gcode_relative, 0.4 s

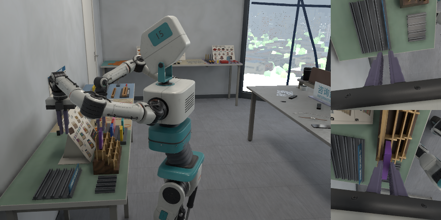R 412 115 247, -3 18 -98, -91 -42 -5, 15. L 451 370 322, 1 -1 -100, -91 -42 -1, 14. Base. Camera -471 1466 864, 33 -89 -31, -94 -34 0

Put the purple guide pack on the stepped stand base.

T1 G91 G1 X-0.6 Y0.1 Z-31.0 A-0.4 B0.1 C0.0 S0.3
